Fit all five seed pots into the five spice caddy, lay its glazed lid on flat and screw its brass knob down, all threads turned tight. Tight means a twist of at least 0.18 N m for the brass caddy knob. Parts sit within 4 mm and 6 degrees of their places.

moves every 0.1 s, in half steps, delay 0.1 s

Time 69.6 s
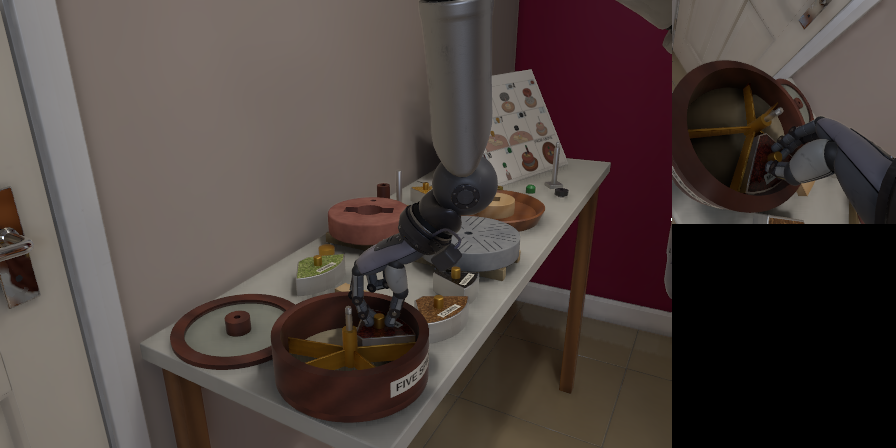C521 R506589401500600500407500537013t513526605i520552606m506552606r492536548e529472383

Ri500503500r500499504
Rr500499505
Rr500499504
R501496498r500499503
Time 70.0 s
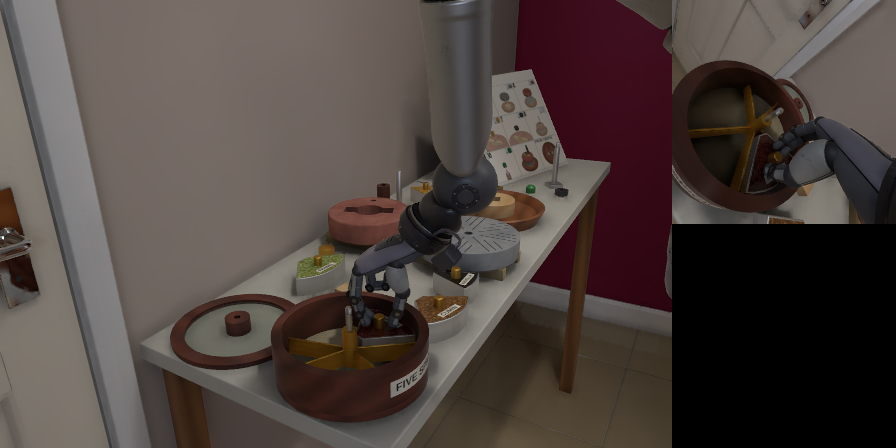C521 R506589401500600500407500537020t513523605i520556606m506555606r492534553e529472383

R501486498
R499476502500498500500r500500501
R497464516500490500500i500499500
R496460537500478500500
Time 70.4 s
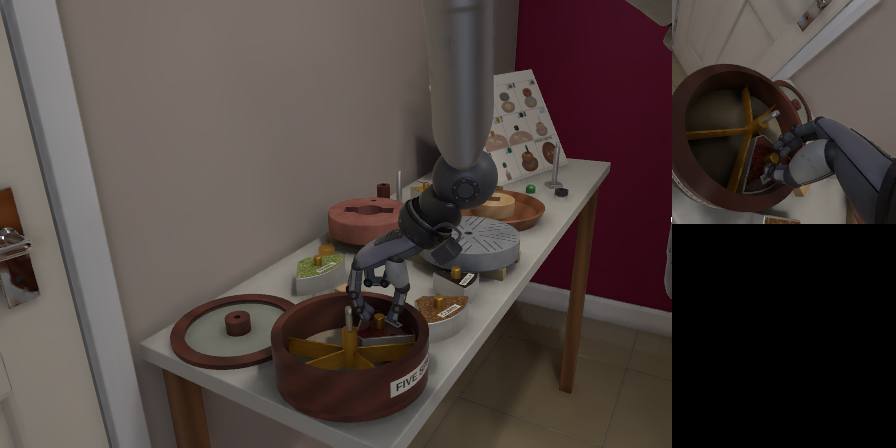C521 R506586401500600500407500536020t513523605i520556606m506555606r492534555e530471383

R496468568500460500500
R500482595500444500500e594496636
R512494603500436500500e612516651
R527500602502434501500e597526621
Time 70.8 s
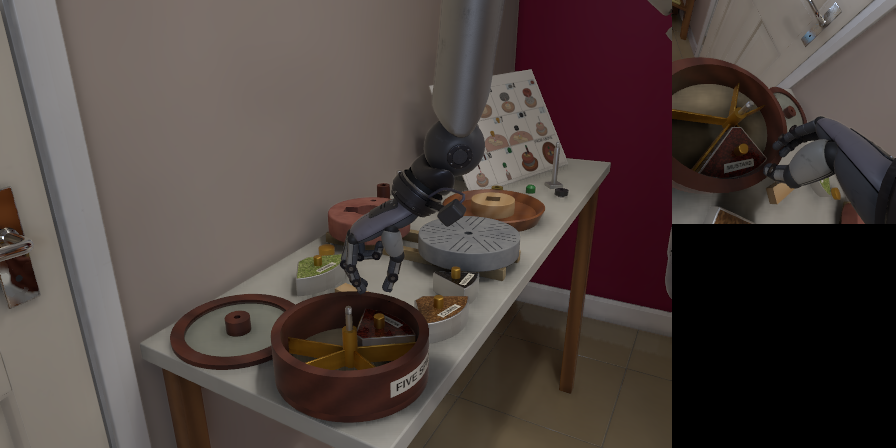C521 R505582412500600499401500513019t513523605i520555606m506555606r492534555e540466396

R539502593504436501500e558528574
R561502583504430499500
R589500574503420499500
R620502565501414498500
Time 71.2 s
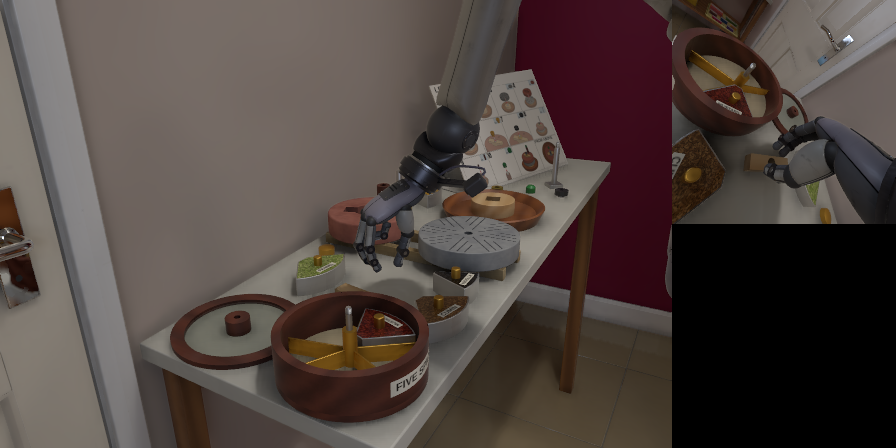C521 R514582430499600501405499468019t513523605i520555606m506555606r492534555e553472413

R641508553499416497500
R627512538499432497500
R590516521501452498500
R550514508501474498500
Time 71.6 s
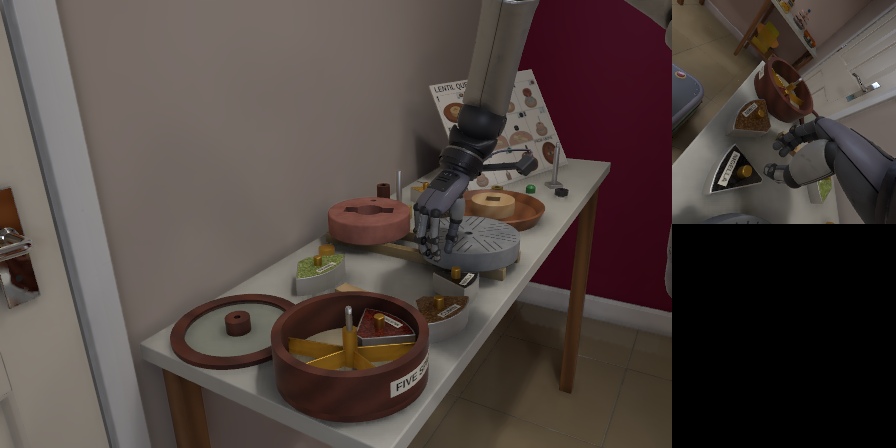C521 R534583437499600500424499435019t513523605i520555606m506555606r492534555e555476417

R521508501501488498500
hold
hold
hold
R500506500
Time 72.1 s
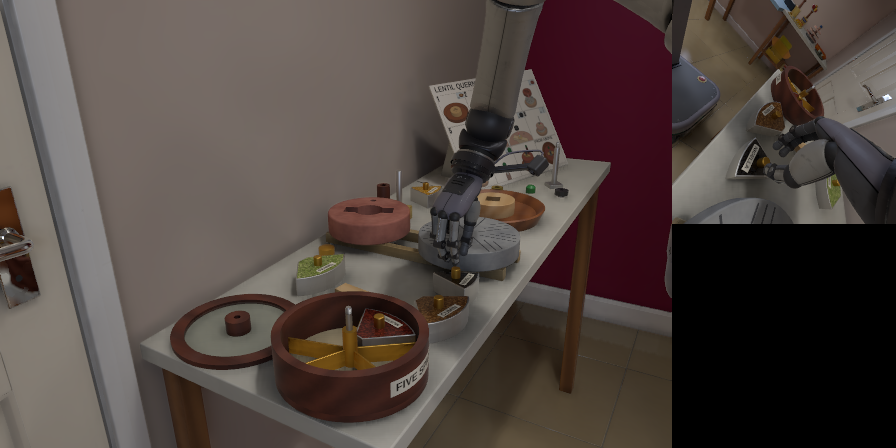C521 R538585438500600500430500429019t513523605i520555606m506555606r492534555e556478419

R500514500e505512510
R500526500e506522515
R498534499
R498530499
